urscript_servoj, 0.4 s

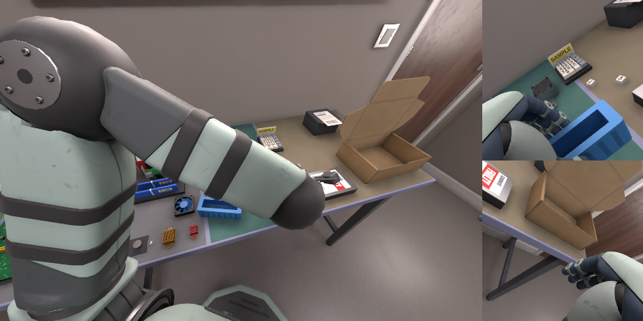R joints 170 -1 -65 120 -49 -26 -29, 366 -426 940, 0 0 -100, 100 0 0, 81, tips 13 -10 103, 18 89 104, 3 90 105, -11 90 102. L joints 150 1 72 121 72 -8 63, 423 -10 898, 21 -27 -94, -85 -52 -4, 29, tips 12 -18 104, 18 -60 105, 3 -60 105, -11 -62 102. Torso joints 525. Base. Head 16 45. Camera 131 21 1261, 68 20 -71, 28 -96 0
servoj([2.9638, -0.0206, -1.1352, 2.0858, -0.8472, -0.4611, -0.4982]) # right
rq_move(0) # right
set_thumb([0.013, -0.010, 0.103]) # right
set_index([0.018, 0.089, 0.104]) # right
set_middle([0.003, 0.090, 0.105]) # right
set_ring([-0.011, 0.090, 0.102]) # right
servoj([2.6106, 0.0220, 1.2526, 2.1105, 1.2486, -0.1379, 1.1036]) # left
rq_move(162) # left
set_thumb([0.012, -0.018, 0.104]) # left
set_index([0.018, -0.060, 0.105]) # left
set_middle([0.003, -0.060, 0.105]) # left
set_ring([-0.011, -0.062, 0.102]) # left
set_torso([0.525])
set_base([0.000, 0.000, 0.0000])
set_head([0.2824, 0.7863])

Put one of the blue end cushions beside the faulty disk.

servoj([2.9629, -0.0220, -1.1338, 2.0874, -0.8468, -0.4593, -0.4978]) # right
servoj([2.5949, -0.1431, 1.2311, 2.1775, 1.1858, -0.0789, 1.3241]) # left
rq_move(209) # left
set_thumb([0.013, -0.030, 0.102]) # left
set_index([0.017, -0.051, 0.103]) # left
set_middle([0.003, -0.056, 0.104]) # left
set_base([0.000, 0.000, -0.0004])
